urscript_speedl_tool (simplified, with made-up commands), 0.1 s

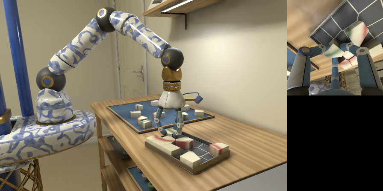R 89 266 673, -2 100 2, -58 1 -81, 33, tips 0 -24 146, 20 11 146, -22 13 147. Base. Camera 310, -1 19 98, 100 4 0

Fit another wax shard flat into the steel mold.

speedl(in_tool([-0.002, 0.006, 0.025, 0.00, 0.00, 0.00]), a=5)
rq_move(224)
set_thumb([0.000, 0.000, 0.000])
set_index([0.000, 0.000, 0.000])
set_middle([0.000, 0.000, 0.000])
set_base([0.000, 0.000, 0.00])
